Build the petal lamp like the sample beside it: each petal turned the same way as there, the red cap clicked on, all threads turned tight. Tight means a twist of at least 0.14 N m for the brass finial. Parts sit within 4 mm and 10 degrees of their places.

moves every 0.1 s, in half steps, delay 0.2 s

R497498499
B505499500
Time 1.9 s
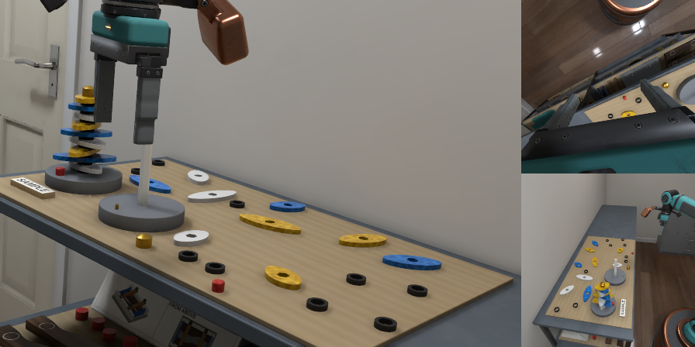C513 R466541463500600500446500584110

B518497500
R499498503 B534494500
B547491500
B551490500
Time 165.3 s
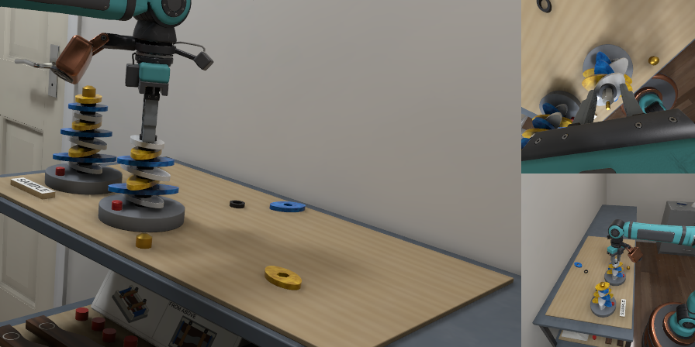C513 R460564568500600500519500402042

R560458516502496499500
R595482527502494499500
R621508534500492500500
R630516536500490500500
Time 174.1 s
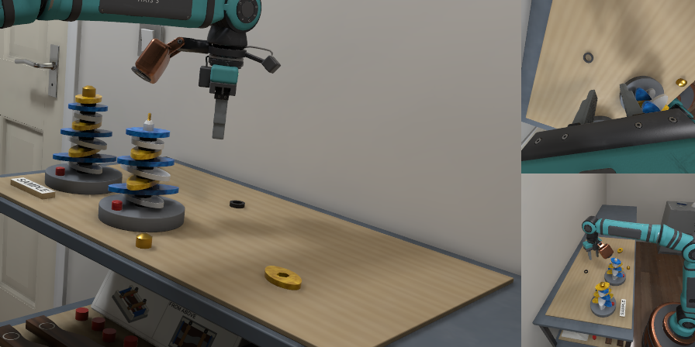C513 R491566594500600500499500400042

R538596540502540499500
R527576528502532499500
R515546516
R507520507502508499500
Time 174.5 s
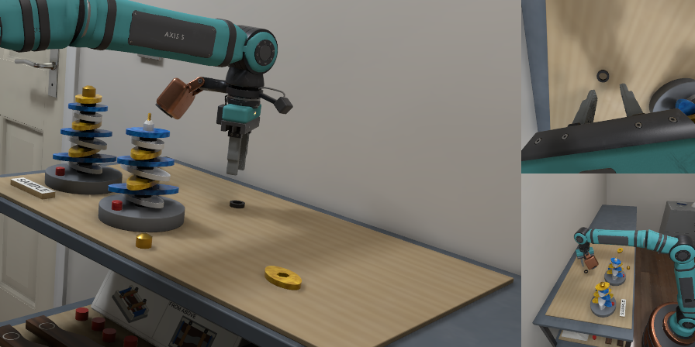C513 R501586603499600500471499404042

hold
hold
hold
R501528497
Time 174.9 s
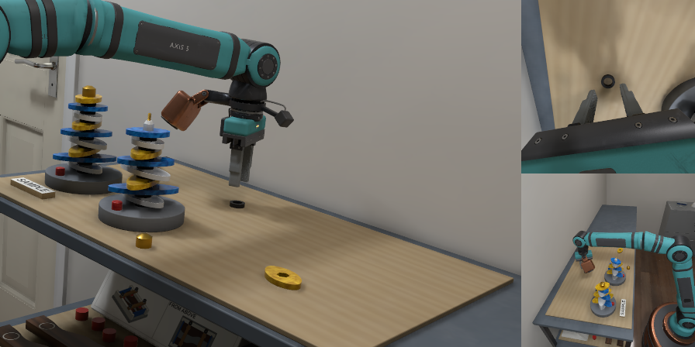C513 R502589605500600500468500405042

R501556497
R501570497
R501558497
R499532498
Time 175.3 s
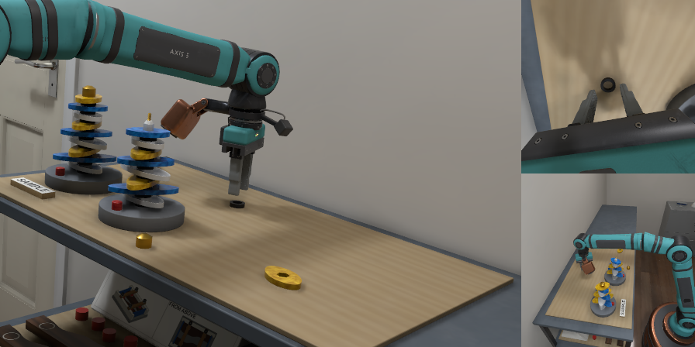C513 R502596605500600500468500405042

R499508498
hold
R499500498500500500476
hold
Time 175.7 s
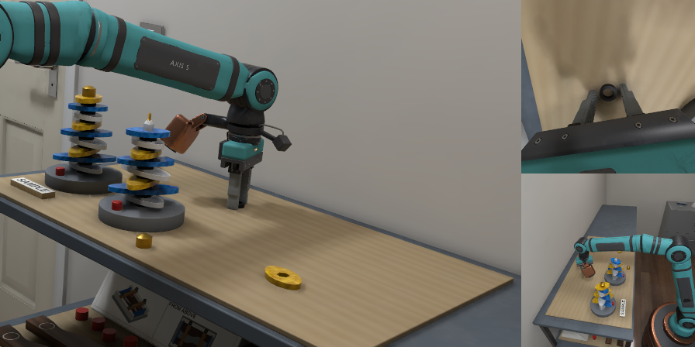C513 R502600604500600500468500405042

hold
hold
R496486498
R492460495
R477428491500502500500
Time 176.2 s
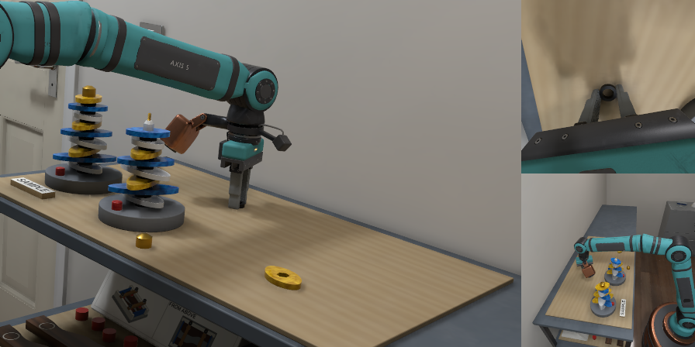C513 R502600604500600500468500405029

R455406479500504500500
R434400471500506500500
R421402465500508500500
R417404463500508500500
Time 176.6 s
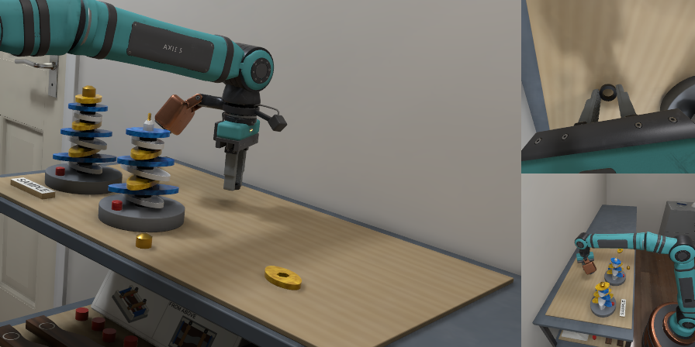C513 R496586602500600500466500406029

R416406461500508500500
R416404461500508500500
R415404464500508500500
R415406464501508502500
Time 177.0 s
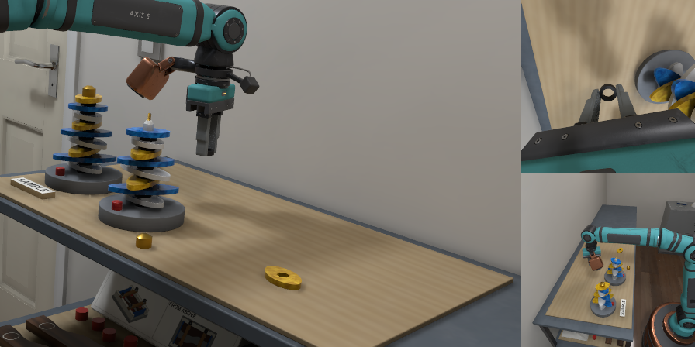C513 R481570596500600500461500408029

R415406464501508502500
R416408459500508500500
R417410451500508500500
R434428433498508501500
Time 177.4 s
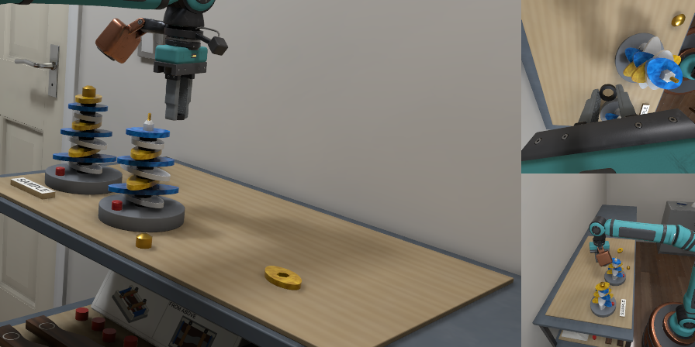C513 R466554590500600500457501410029

R461460409499508503500
R493500400
R514534408500504500500
R520552435
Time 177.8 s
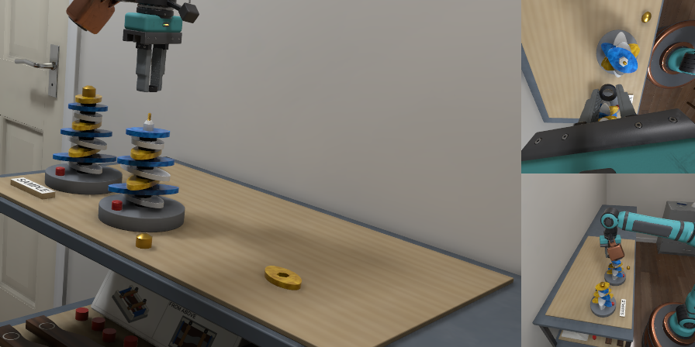C513 R458545576499600500453500412029

R513558465499502498500
R506544487
R501524497
hold
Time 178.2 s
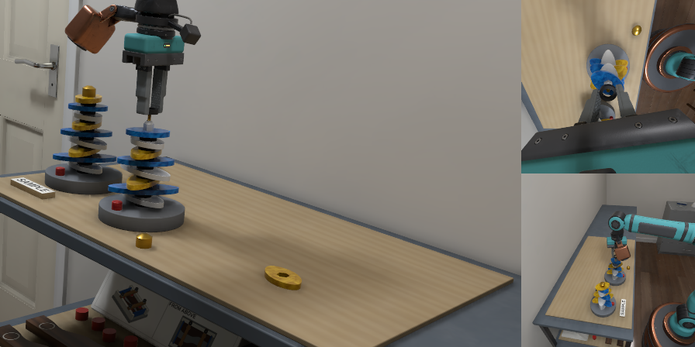C513 R461555568500600500452500412029

hold
hold
R497502499
R497506499
R497508499
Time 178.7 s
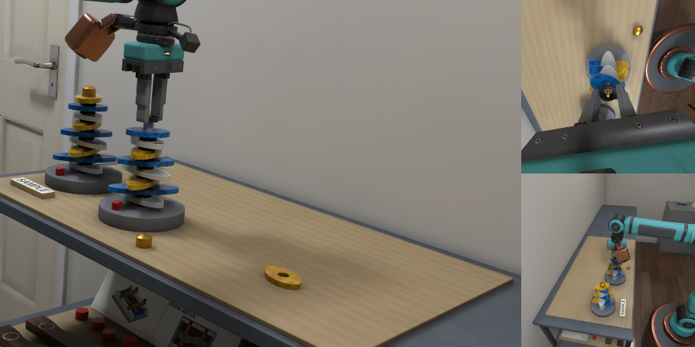C513 R461556568500600500452500412029

R499506498
hold
hold
hold
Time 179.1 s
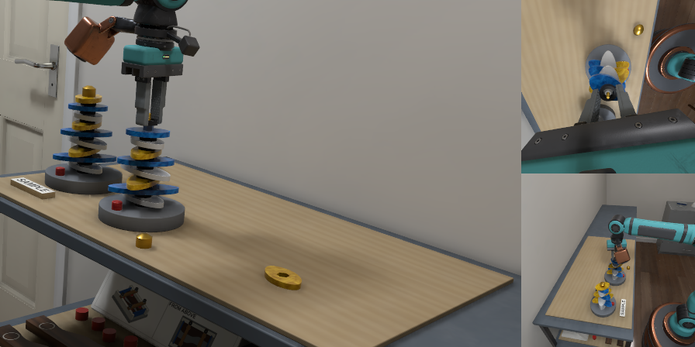C513 R460558568500600500452500412029

R499504498
R499508498
R499510498
R496508498500500500513
hold
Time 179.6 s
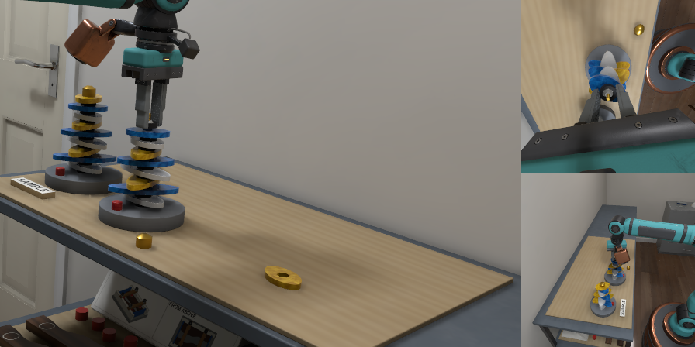C513 R461559568500600500452500412029

hold
hold
R503494498500500500516
R515478490
